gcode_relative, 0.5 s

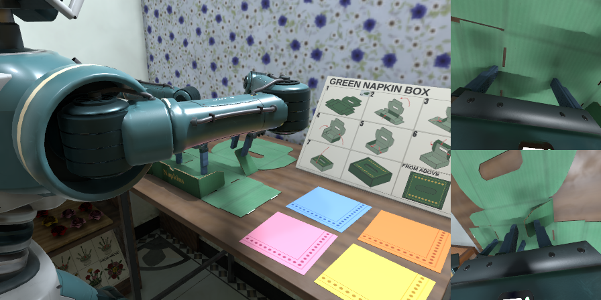R 550 -32 71, 0 30 -95, -1 -95 -30, 34. L 453 81 15, 1 0 -100, -2 -100 0, 110. Base. Camera -130 -625 421, 67 64 -37, 69 -73 -1

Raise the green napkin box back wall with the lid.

T1 G91 G1 X13.1 Y-44.5 Z0.6 A-12.9 B8.3 C0.5 S33.7
T2 G91 G1 X0.0 Y0.0 Z0.0 A0.0 B0.0 C0.0 S110.0
